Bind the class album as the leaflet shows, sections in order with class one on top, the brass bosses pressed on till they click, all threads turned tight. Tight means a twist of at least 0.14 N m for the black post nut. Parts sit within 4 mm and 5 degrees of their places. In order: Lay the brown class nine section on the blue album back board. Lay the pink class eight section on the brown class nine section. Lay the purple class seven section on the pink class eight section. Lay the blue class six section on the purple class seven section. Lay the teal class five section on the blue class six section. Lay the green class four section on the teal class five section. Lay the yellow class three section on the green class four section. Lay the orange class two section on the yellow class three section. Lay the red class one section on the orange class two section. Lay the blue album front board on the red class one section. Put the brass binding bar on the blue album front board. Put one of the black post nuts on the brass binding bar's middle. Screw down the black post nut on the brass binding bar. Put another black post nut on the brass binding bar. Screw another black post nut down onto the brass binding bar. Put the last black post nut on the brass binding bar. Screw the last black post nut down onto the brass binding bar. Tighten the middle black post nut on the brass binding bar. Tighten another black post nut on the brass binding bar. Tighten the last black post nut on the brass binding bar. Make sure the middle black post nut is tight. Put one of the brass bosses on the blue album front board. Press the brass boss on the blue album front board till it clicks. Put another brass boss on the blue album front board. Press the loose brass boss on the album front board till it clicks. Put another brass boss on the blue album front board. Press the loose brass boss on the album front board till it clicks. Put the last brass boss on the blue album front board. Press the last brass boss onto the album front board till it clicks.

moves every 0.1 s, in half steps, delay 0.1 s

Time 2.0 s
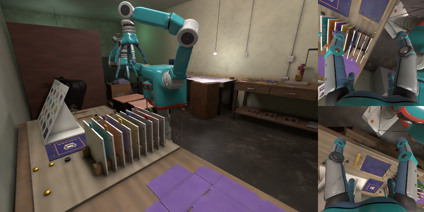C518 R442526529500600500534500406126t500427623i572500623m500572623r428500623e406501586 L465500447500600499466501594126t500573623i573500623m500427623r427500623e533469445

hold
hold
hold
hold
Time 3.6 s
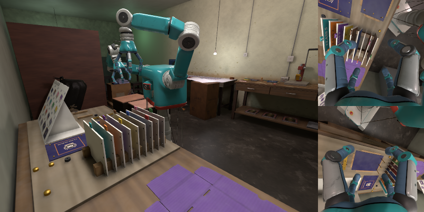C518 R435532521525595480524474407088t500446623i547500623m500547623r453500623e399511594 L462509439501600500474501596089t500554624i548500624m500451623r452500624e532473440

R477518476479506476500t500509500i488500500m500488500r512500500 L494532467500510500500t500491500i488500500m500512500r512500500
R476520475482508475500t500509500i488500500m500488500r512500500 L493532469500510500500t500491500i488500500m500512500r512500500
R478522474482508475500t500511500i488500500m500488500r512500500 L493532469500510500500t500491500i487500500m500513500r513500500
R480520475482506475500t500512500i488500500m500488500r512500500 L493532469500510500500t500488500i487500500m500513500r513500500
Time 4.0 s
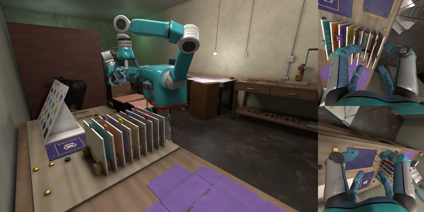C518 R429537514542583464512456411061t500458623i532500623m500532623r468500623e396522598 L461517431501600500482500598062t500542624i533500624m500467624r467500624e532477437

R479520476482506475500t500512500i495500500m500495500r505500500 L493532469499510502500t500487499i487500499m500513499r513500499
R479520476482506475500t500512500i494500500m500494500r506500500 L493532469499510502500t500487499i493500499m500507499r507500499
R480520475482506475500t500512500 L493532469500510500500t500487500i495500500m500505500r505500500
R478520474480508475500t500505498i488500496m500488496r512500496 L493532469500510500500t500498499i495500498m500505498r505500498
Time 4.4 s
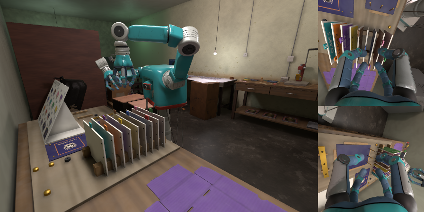C518 R425541509553571453500445417040t500471623i524500623m500524623r476500623e396534600 L459524425500600500489500599036t500529623i521500623m500479623r479500623e530479434

R478520474479508476500t500502500i498500500m500498500r502500500 L493532469500510500500t500491496i482500492m500518492r518500492
R480522475481506477500t500506498i492500497m500492497r508500497 L495532470500510500500t500497500i499500500m500501500r501500500
R480520475482506475500t500514495i484500492m500484492r516500492 L494532467499510502500t500490497i490500495m500510495r510500495
R480520475482506475500t500501500i501500500m500501500r499500500 L494532467499510502500t500502502i508500504m500492504r492500504
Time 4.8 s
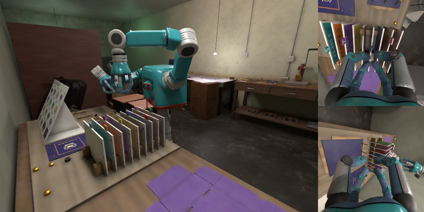C518 R420546503562553441485435426025t500479622i517500622m500517622r483500622e398546600 L457532418501600500496500600016t500519621i511500619m500489619r489500619e528481432

R480520475482508475500t500496502i509500503m500509503r491500503 L493532469500510500500t500499500i499500500m500501500r501500500
R480522475482508475500i512500505r488500505 L493532474500510500500t500502503i508500504m500492504r492500504
R480522475482506475500t500497502 L495530476500508500500t500500501
R481520473482506475500t500499501 L499530480500506500500
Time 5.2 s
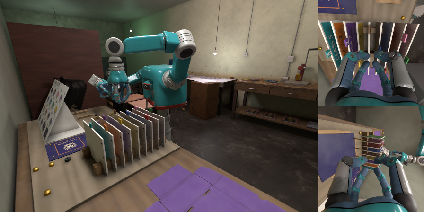C518 R415551497567529432467429437026t500480622i519500623m500519622r481500623e403557598 L455540411501600500505500600020t500518623i515500622m500485622r485500622e525483431

R481518473481506477500 L499528487
R483518478483506478500 L501524492499502502500i501500500m500499500
R486516481485506479500 L502520496
R489512485489506485500 L503516499
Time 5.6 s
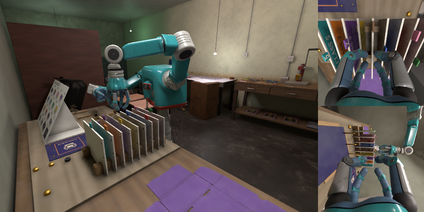C518 R411555491567508426452429448028t500479623i520500623m500521623r480500623e408564594 L455546408501600500507500600023t500518623i518500623m500482623r482500623e523484430

R494508489491504490500 L502512501
R496502494 L502506501
hold
hold
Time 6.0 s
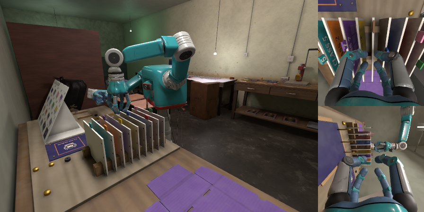C518 R409556489566500425446430453028t500479623i521500623m500521623r479500623e412567591 L455549408501600500508500600023t500518623i518500623m500482623r482500623e523485430

hold
hold
hold
R502494501 L501494503
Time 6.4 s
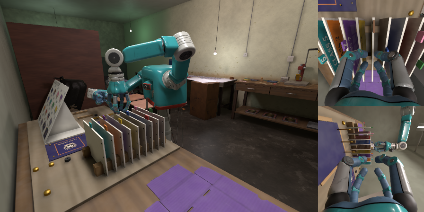C518 R409556489566500425446430453028t500479623i521500623m500521623r479500623e412567591 L455549408500600500507500600023t500518623i518500623m500482623r482500623e523485430

hold
hold
hold
L506510502
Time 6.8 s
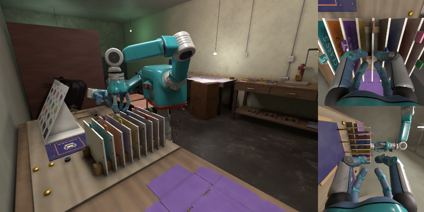C518 R409556489566500425446430453028t500479623i521500623m500521623r479500623e412567591 L455549408500600500507500600023t500518623i518500623m500482623r482500623e523485430

L509522506
L509528504
L506530502
L502528501
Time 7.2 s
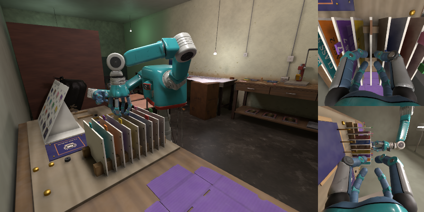C518 R409556489566500425446430453028t500479623i521500623m500521623r479500623e411567591 L456554409500600500508500600023t500518623i518500623m500482623r482500623e524486429

L502524501t500496500i496500500m500504500r505500500
L502514501i495500500m500505500
L500506500t500496500i495500500m500505500r506500500
Lt500496501i495500500m500505500r506500500
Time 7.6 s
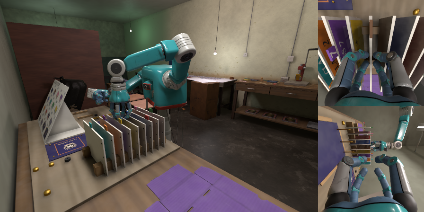C518 R409556489566500425446430453028t500479623i521500623m500521623r479500623e411567591 L456559409501600500508500600017t500515623i515500623m500485623r485500624e524487428

L502498501t500496501i495500500m500505500r506500500
Lt500495500i494500500m500506500r506500500
Lt500494499i498500499m500502499r502500499
Lt500494496i491500495m500509495r510500494
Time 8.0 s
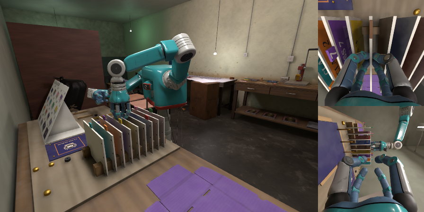C518 R409556489566500425446430453028t500479623i521500623m500521623r479500623e411567591 L456559409500600500508500600009t500511624i512500624m500489624r489500625e523487428

Lt500485490i477500485m500523485r524500484
Lt500477483i467500473m500533473r533500472
Lt500476482i466500470m500534470r535500469
Lt500482488i473500480m500527480r528500479
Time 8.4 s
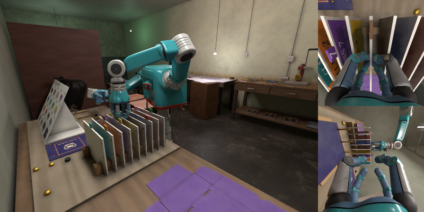C518 R409556489566500425446430453028t500479623i521500623m500521623r479500623e411567591 L456559409500600500508500600004t500508622i509500623m500491623r492500623e523487428

Lt500494497i490500495m500510495r510500495
Lt500501500i501500500m500499500r499500500
Lt500503500i502500500m500498500r498500500
Lt500503500i503500500m500497500r497500500
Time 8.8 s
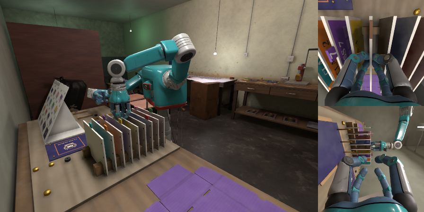C518 R409556489566500425446430453028t500479623i521500623m500521623r479500623e412567591 L456559409500600500508500600008t500510623i511500623m500489623r490500624e523487428

Lt500504500i504500500m500496500r496500500
Lt500508500i508500500m500492500r491500500
Lr492500499
Lt500504500i504500500m500496500r495500500
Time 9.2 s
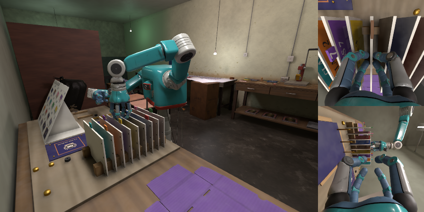C518 R409556489566500425446430453028t500479623i521500623m500521623r479500623e412567591 L456559409500600500508500600020t500517623i516500623m500484623r484500623e523487428

hold
hold
hold
L502496501
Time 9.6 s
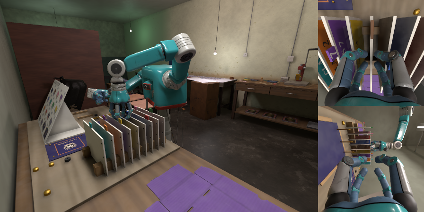C518 R409556489566500425446430453028t500479623i521500623m500521623r479500623e412567591 L456559409500600500508500600025t500519623i519500623m500481623r481500623e523487428

hold
L502492501
L502472501
L500446500
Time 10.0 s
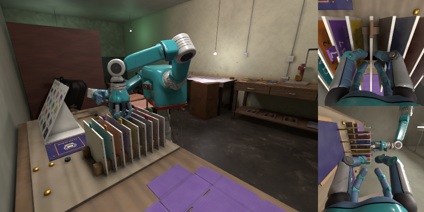C518 R409556489566500425446430453028t500479623i521500623m500521623r479500623e411567591 L456558409501600500508500600025t500519623i519500623m500481623r481500623e523487428

L500424500
L501414503
L502426501
L502448501
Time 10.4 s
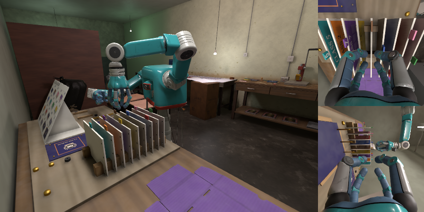C518 R409556489566500425446430453028t500479623i521500623m500521623r479500623e412567591 L456542409500600500507500600025t500519623i519500623m500481623r481500623e525484430

R502498501 L502472501
hold
hold
hold
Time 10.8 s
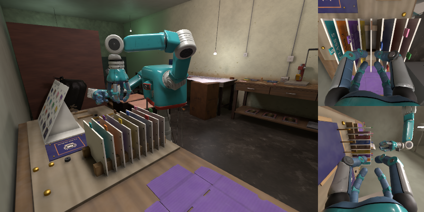C518 R409556489566500425446430453028t500479623i521500623m500521623r479500623e412567591 L456537409500600500507500600025t500519623i519500623m500481623r481500623e525483431

hold
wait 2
L505496498
L509492495500498500500
L513490490499496502500
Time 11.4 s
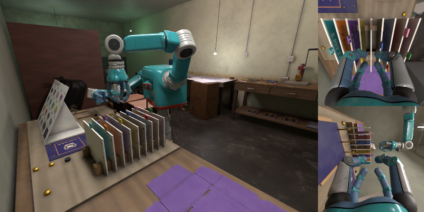C518 R409556489566500425446430453028t500479623i521500623m500521623r479500623e412567591 L456537409500600500507500600025t500519623i519500623m500481623r481500623e525483431

L518490488497496501500
L521490487497494501500e520500499
L524488484498492504500e521498502
L526488483498492504500e524504499
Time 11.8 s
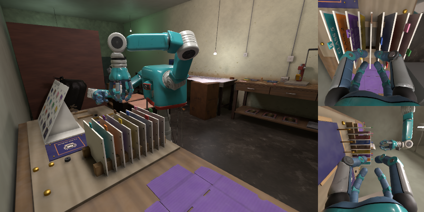C518 R409556489566500425446430453028t500479623i521500623m500521623r479500623e412567591 L459536406500600499504501600025t500519623i519500623m500481623r481500623e528483430

L529490482499492502500e526510495
L529492482499492502500e526510495
L529494482500492504500e528512496
L531498482500492504500e528516494
